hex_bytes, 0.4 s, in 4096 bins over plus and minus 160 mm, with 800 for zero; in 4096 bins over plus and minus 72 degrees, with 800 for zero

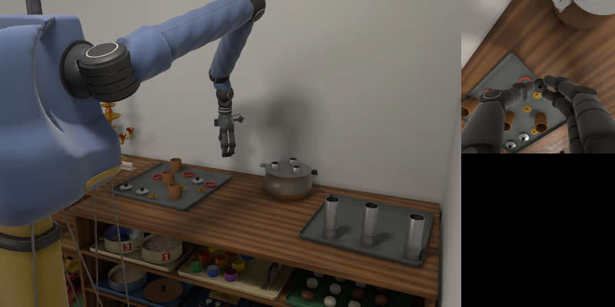R -25 640 1904, 1 100 1, 30 1 -95, 14, tips 0 -18 176, 15 19 178, -15 18 178. Base. Camera 823, 0 32 95, 100 1 0

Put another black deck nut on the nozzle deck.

B4C9557A8807806432FF7800800800800800800800800800800800800
